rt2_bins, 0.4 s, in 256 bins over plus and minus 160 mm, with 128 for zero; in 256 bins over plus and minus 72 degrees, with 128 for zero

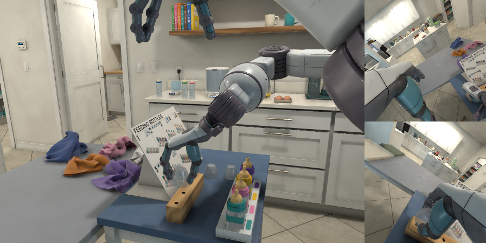R 772 36 162, 10 0 -100, 99 -6 10, 42, tips 22 25 153, 30 87 155, 6 88 155. L 716 213 568, 0 0 -100, -100 0 0, 119, tips 22 14 152, 30 -130 154, 6 -130 154. Base. Camera 529 785 535, 29 -93 -25, -96 -29 -2

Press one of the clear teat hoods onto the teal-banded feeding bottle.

0 55 132 146 128 123 128 197 128 128 128 128 128 128 128 128 128 128 128 128 128 128 128 0 128 128 128 128 128 128 128 128 128 128 128 128
